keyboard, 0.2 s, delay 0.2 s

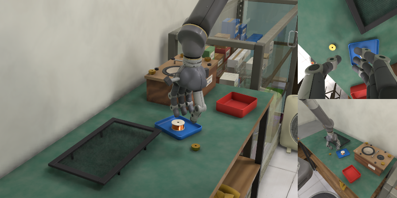R 130 576 1161, -2 100 4, -47 -5 88, 35, tips 0 -30 176, 30 27 178, 0 28 178, -30 27 178. Base. Camera 683, 0 41 91, 100 1 0

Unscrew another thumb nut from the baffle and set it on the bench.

> a15 r16 w43 e16 x1
